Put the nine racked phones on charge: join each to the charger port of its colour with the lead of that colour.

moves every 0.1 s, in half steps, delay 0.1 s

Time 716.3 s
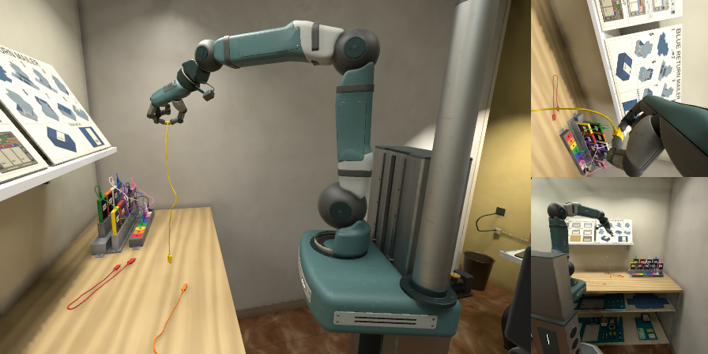C512 R427504448482581556405500470004t517533606i518560607m507545562e547463400

R478504567500512500500i502493496
R479502580500514500500
R480502593500516500500t500508497i502492495
R482504605501516502500t500509496i501491494
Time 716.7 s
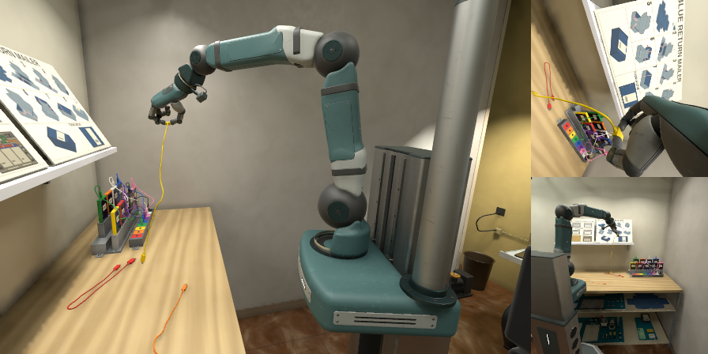C512 R422505466489581557402501480004t517533606i519560607m507545562e535464406

R485504610503516501500t500510496i501490494
R490502612502516499500t501511495i502488493
R494502613500516500500t501513494i503487493
R499504613501516502500
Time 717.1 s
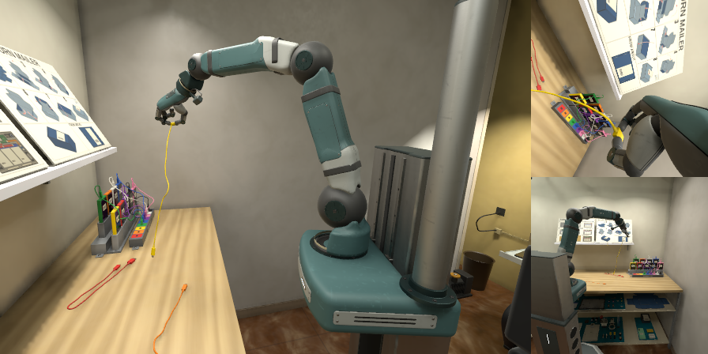C512 R420505487495581558400501491004t517533606i519560607m507545562e526467413

R505504612501516502500
R509502613503516501500
R513502611503516501500
R517502610501516502500
